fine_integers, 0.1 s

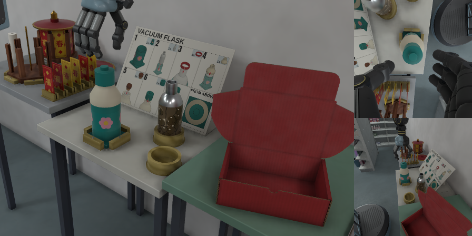R 609 -85 279, -3 1 -100, -93 37 4, 81, tips 0 -51 176, 30 48 178, 0 53 178, -30 49 178. Camera -378 -562 622, 86 21 -47, 27 -96 6
60918,-8473,27930,17525,-25820,-491,8145,0,-5134,17560,3034,4848,17803,0,5340,17814,-3034,4867,17763

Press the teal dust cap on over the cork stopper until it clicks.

60933,-8483,30552,17484,-25795,-532,7895,0,-5236,17553,3034,4846,17792,0,5108,17814,-3034,4909,17753
